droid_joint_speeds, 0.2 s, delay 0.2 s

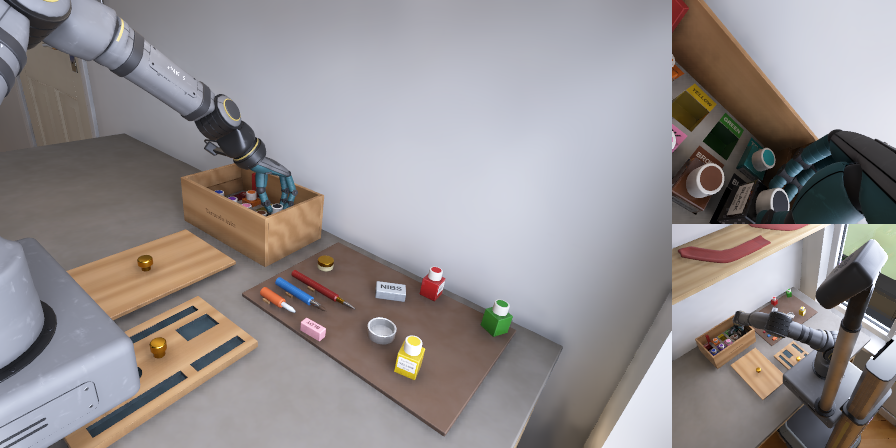R joints -53 54 -42 90 1 21 41, 579 134 98, -2 -18 -98, 98 -21 2, 17, tips 12 23 104, 17 53 105, 3 54 105. Torso joints 574. Base. Camera 47 -443 472, 70 55 -46, 65 -75 9

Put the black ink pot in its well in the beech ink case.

[0.02, 0.07, -0.01, -0.10, 0.01, 0.09, 0.03, 0.97, 0.000, 0.000, 0.000, 0.000, 0.000, 0.000, 0.000, 0.000, 0.000, 0.000, 0.000, 0.000, 0.00]
